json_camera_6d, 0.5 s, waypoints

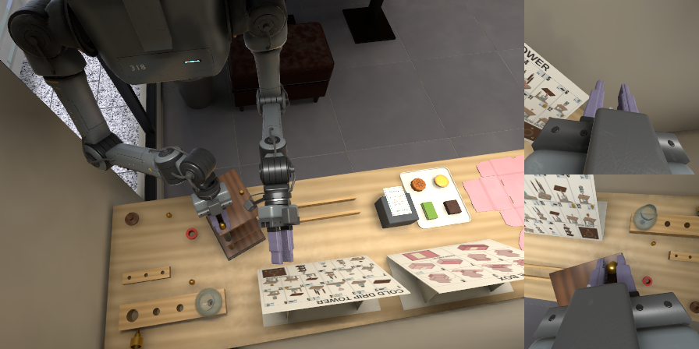R -113 142 843, 20 79 58, -92 36 -17, 19. L 48 196 700, 8 98 -16, -73 -5 -68, 26. Base. Camera 1164, 0 -43 -90
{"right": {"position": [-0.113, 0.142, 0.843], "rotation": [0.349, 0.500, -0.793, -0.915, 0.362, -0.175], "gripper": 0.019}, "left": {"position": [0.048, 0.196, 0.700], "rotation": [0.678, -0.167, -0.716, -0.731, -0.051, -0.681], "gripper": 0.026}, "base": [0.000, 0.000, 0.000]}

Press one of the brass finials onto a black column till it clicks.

{"right": {"position": [-0.114, 0.147, 0.853], "rotation": [0.350, 0.503, -0.790, -0.916, 0.360, -0.176], "gripper": 0.009}, "left": {"position": [0.048, 0.196, 0.701], "rotation": [0.678, -0.167, -0.716, -0.731, -0.051, -0.681], "gripper": 0.026}, "base": [0.000, 0.000, 0.000]}
